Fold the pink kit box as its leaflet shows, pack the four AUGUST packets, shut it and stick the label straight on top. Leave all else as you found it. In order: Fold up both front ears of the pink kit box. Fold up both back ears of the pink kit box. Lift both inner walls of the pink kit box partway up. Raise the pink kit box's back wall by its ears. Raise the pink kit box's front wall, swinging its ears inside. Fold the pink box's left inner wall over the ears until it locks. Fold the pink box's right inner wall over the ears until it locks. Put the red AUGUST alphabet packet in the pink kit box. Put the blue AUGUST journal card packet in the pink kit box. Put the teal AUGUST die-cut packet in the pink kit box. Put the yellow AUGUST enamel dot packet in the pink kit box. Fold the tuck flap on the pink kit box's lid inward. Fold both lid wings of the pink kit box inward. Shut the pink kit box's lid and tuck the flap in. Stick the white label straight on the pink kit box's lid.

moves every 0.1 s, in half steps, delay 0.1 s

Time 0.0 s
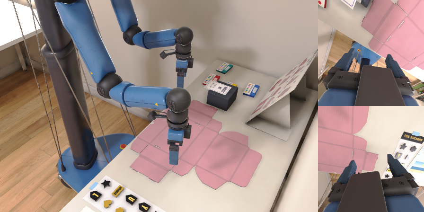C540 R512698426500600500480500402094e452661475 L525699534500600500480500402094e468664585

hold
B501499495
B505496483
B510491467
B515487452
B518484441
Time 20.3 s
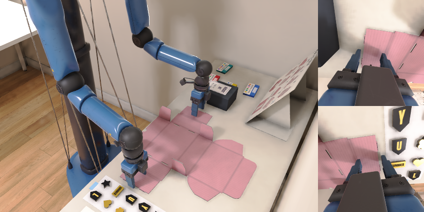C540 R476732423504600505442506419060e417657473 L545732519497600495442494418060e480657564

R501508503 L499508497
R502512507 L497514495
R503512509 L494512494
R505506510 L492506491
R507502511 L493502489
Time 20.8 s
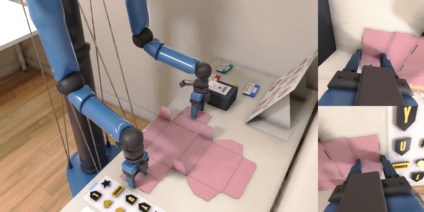C540 R477735424503600505442506419060e417657473 L544735518497600495442494418060e481657563

R507500511 L493500489
R507500511 L492500491
L492498491
R506492508 L492490491
R505482510 L493482489
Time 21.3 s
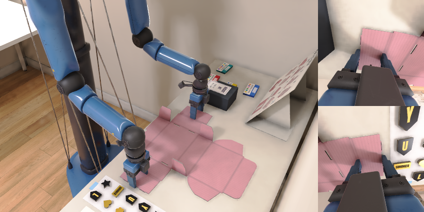C540 R478735425502600504442504419063e418657474 L543734517498600497443496418062e480657563

R507474513 L491476489
R508472515 L490472486
R511472518 L488472484
R511476518 L487474481
R512480521 L485478481
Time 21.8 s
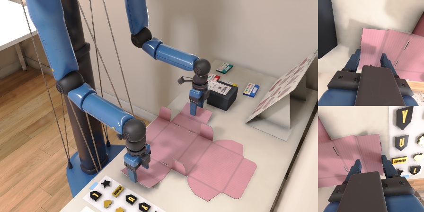C540 R479727426502600503442504419062e417657475 L542727516498600497443497418062e479657564

R511486518 L488486484
R501506504 L499506497
R489530488 L508528513
R487548481 L511546518
R490552484 L510552516
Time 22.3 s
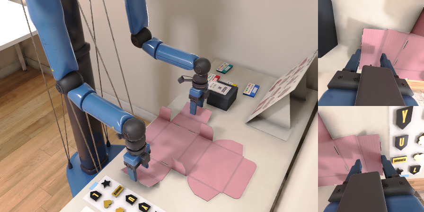C540 R478728426503600504442505419060e416657475 L543728517497600496442495418060e479657564

R494534492 L506536508
R498514499 L502514501
R503496505 L495494494
R503482509 L494482494
R505470510 L492470493
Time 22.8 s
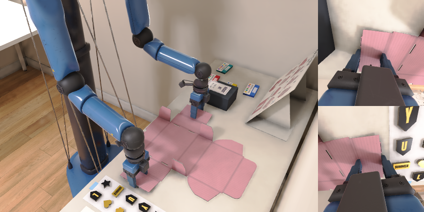C540 R478733425503600505442506419060e417657473 L543733517497600495442494418060e481657563

R508460513 L491460489
R513450519 L489450482
R516444524499500497500 L484444476496502499500
R521438532496500492500 L477438468494502494500
R529432542493500487500 L469432459491500489500
